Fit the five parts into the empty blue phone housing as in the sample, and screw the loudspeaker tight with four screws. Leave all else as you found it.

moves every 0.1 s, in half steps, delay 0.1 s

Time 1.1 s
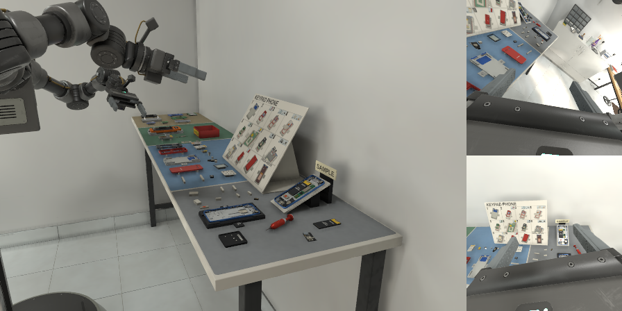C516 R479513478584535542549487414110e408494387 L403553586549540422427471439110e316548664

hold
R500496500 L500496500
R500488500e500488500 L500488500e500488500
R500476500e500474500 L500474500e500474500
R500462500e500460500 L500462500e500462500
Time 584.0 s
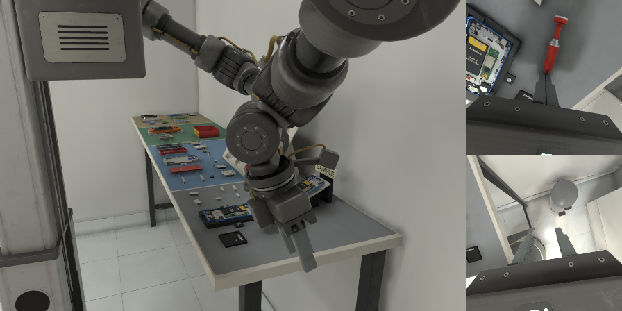C516 R529574366534594505527495404045e528479309 L523600440499600500568500426000e504508493

L499518502495500504500
hold
hold
hold
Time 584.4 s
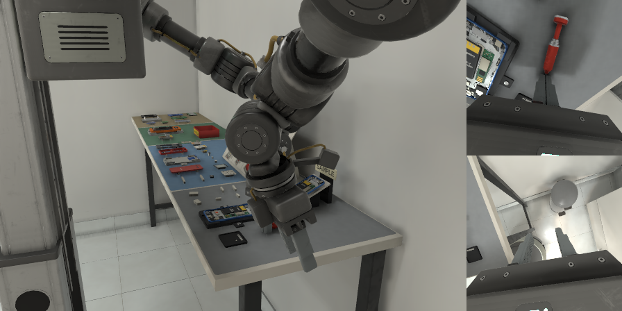C516 R529574366534594505527495404045e528479309 L523603441497600497568500426000e503509493

L500500500500500500520
hold
hold
hold
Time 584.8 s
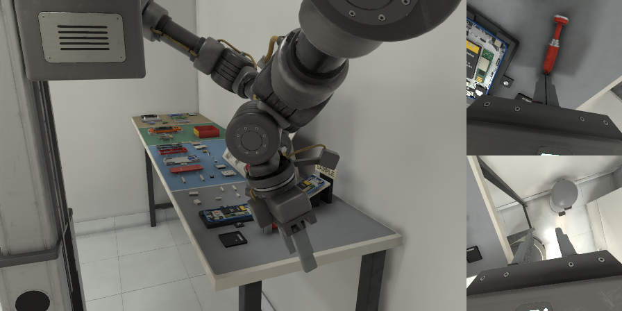C516 R529574366534594505527495404045e528479309 L523603440497600497568500426010e503509493

hold
hold
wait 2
L500498500
L500486500
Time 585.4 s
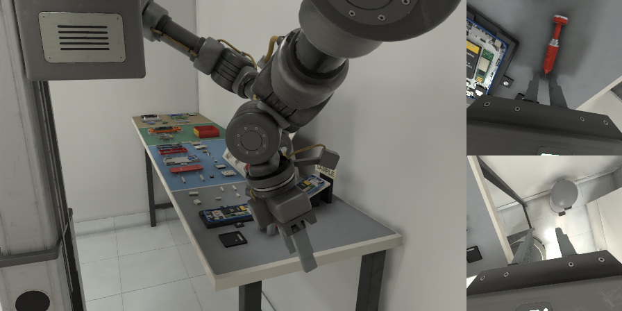C516 R529574366534594505527495404045e528479309 L523603440497600497568500426021e503509493

L498472503
L493460519501500498500e513476532
L484454542502500497504e520460552
L469460573504500493500e520448578
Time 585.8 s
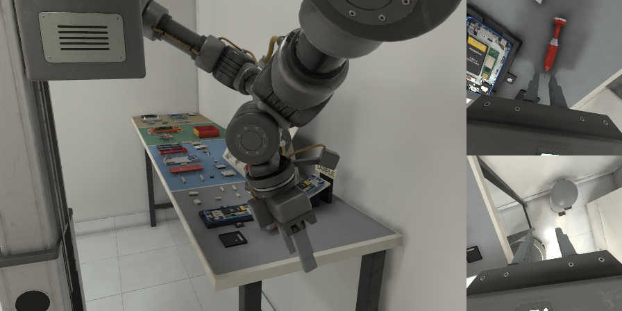C516 R529574366534594505527495404045e528479309 L522598443498600498568499426021e506505499

L457468598505500491507e508458599
L448474611506500490500e498466607
L448474616506500490503e494460602
L448474616507500488500e489460594
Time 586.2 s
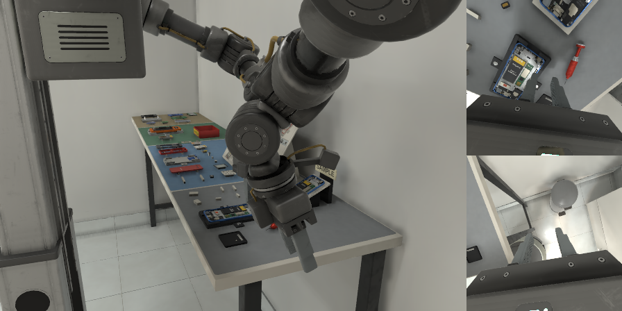C516 R529574366534594505527495404045e528479309 L514591461505600501567497426031e506496519

L449474614507500488503e479468595
L448476611506500490500e469478596
L448474611506500490503e462480596
L448474616506500490500e455476597
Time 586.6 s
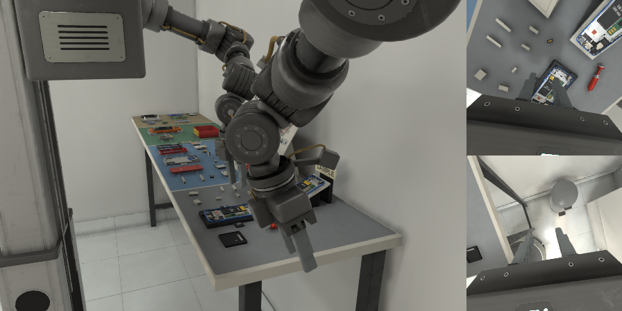C516 R529574366534594505527495404045e528479309 L504586484513599505567495426037e501491538

L448474616507500488503
L449474614507500488500
L448474611507500488503
L449474614507500488500
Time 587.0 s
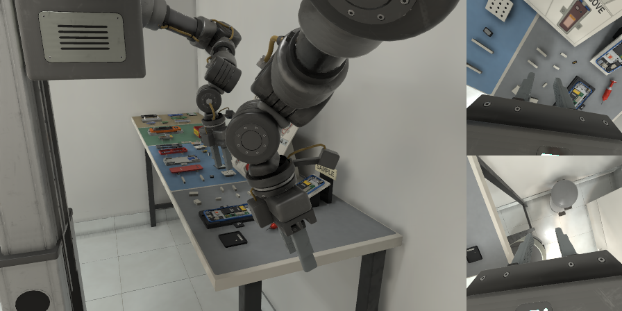C516 R529574366534594505527495404045e528479309 L493581506521597509567493426043e488487558

L448476611505500489500
L452478605505500489500
L458480592505500491503
L468484567504500493500
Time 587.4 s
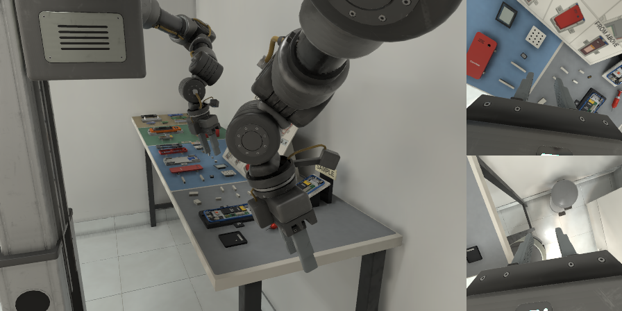C516 R529574366534594505527495404045e528479309 L484576528529595513566490426046e461483579

L481488542503500495500
L493494519
hold
L500500500
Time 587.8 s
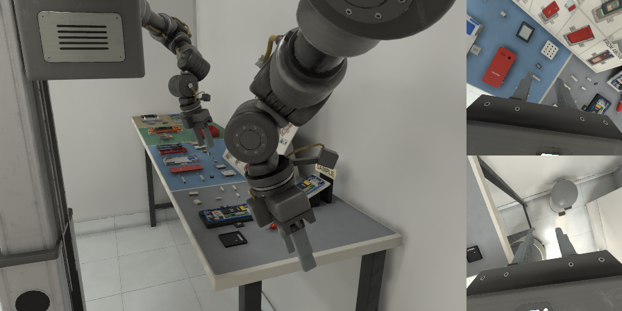C516 R529574366534594505527495404045e528479309 L480574535531594514566490425046e448482584

hold
hold
hold
L500500500
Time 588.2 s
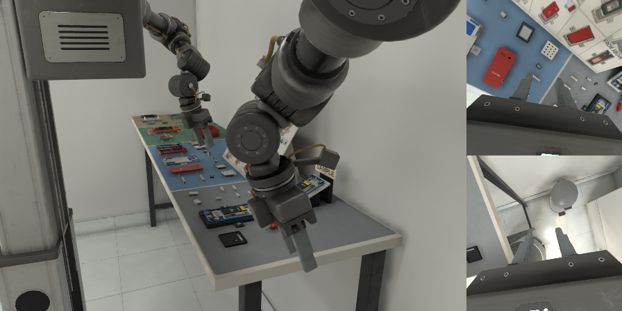C516 R529574366534594505527495404045e528479309 L480574535531594514566490425046e448482584

hold
hold
hold
hold
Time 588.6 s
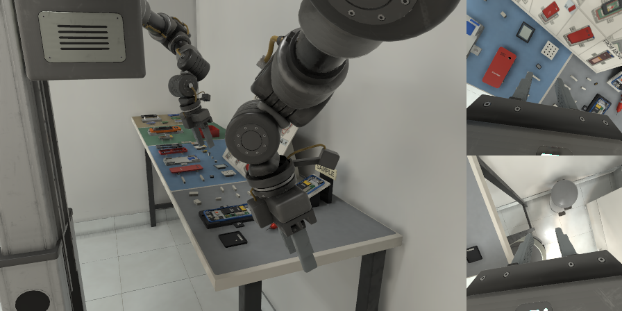C516 R529574366534594505527495404045e528479309 L480574535531594514566490425046e448482584

hold
hold
hold
hold
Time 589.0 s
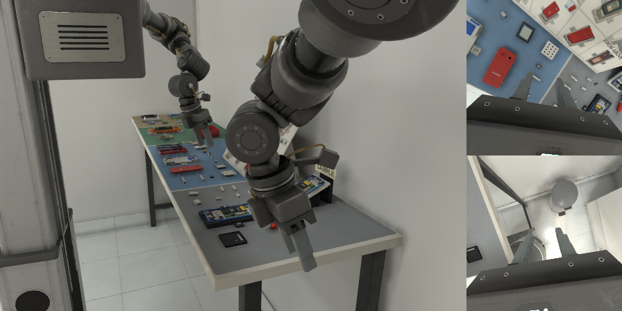C516 R529574366534594505527495404045e528479309 L480574535531594514566490425046e448482584

hold
hold
hold
hold
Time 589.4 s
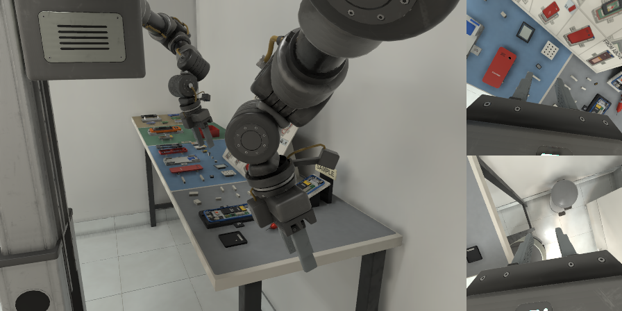C516 R529574366534594505527495404045e528479309 L480574535531594514566490425046e448482584

done
